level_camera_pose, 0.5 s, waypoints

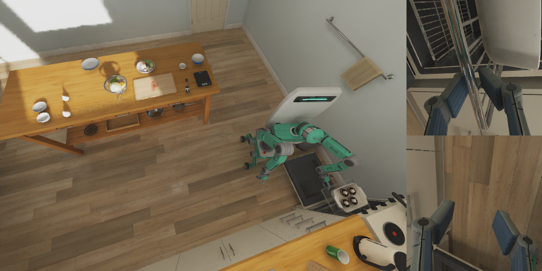R 676 1499 88, 6 89 -45, -11 46 88, 46. L 1446 1569 16, 28 30 -91, 9 -95 -29, 14. Base. Camera 2128, 4 93 37, 100 -4 0
R669875272506589455489546588046 L861892254528530409509405471014 B500500500

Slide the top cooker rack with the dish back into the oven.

L875892210527531409509405470000
